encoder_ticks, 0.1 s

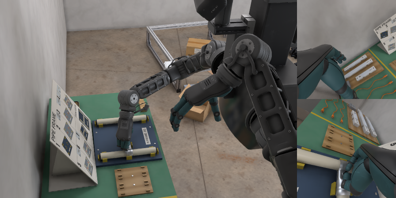R joints 12 52 -33 112 72 -60 -39, 426 -199 798, 0 -1 -100, 33 94 -1, 0, tips 17 36 107, 19 57 108, 6 44 74, -10 40 66. L joints 120 72 -56 135 108 -110 66, 293 246 1296, 0 0 -100, -100 0 0, 96, tips 15 12 123, 21 -106 124, 4 -106 125, -13 -107 122. Torso joints 338. Base. Camera 544 908 1848, -15 -80 -58, -99 17 2
2190,2644,1675,3324,2870,1361,1599,0,17,36,107,19,57,108,6,44,74,-10,40,66,3409,2862,1415,3585,3281,791,2802,96,15,12,123,21,-106,124,4,-106,125,-13,-107,122,338,0,0,2048

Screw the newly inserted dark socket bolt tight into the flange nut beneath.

2103,2621,1735,3382,2704,1388,1818,0,18,34,106,19,52,108,6,44,74,-10,40,65,3410,2862,1416,3585,3283,790,2802,96,15,12,123,21,-106,124,4,-106,125,-13,-107,122,338,0,0,2048
